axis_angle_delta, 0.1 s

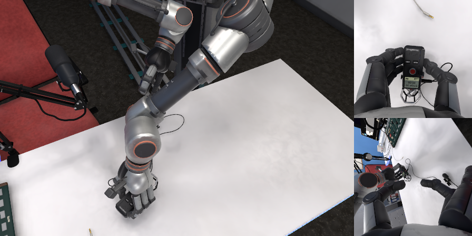R 512 43 186, 80 -12 -58, -59 -29 -75, 30, tips 0 -25 129, 23 103 129, 0 23 131, -23 103 129. L 786 130 59, 34 -11 -93, -30 -95 0, 38, tips 0 29 145, 23 -27 147, 0 -27 146, -23 -27 146. Base. Camera 969 348 757, -57 -24 -79, -39 92 0

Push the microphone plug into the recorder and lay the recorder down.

right position: 0.0 0.0 0.0; gripper: 3.0; thumb: 0.0 0.0 0.0; index: 0.0 -0.1 0.1; middle: 0.0 0.0 0.0; ring: 0.0 0.0 0.0
left position: 0.6 2.2 -1.7; rotation: 0.88 0.46 0.12 0.9; gripper: 2.3; thumb: 0.0 -2.4 -0.8; index: 0.0 1.4 -0.4; middle: 0.0 1.6 -0.5; ring: 0.0 1.7 -0.5
base: 0.0 0.0 0.0
